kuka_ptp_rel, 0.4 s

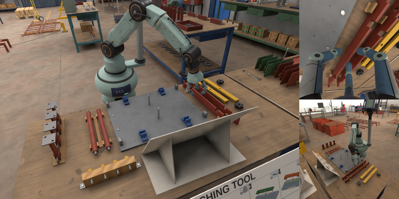R joints -35 36 88 14 42 -66, 444 387 90, -1 27 -96, -1 96 27, 44, tips 0 -30 146, 26 15 146, -26 15 146. Torso joints 279. Base. Camera 1174 -179 676, -77 27 -58, 36 93 -4

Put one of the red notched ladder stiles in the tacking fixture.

PTP_REL {A1 0.01, A2 4.68, A3 -8.53, A4 0.57, A5 3.43, A6 0.01}
GRIP(44.3)
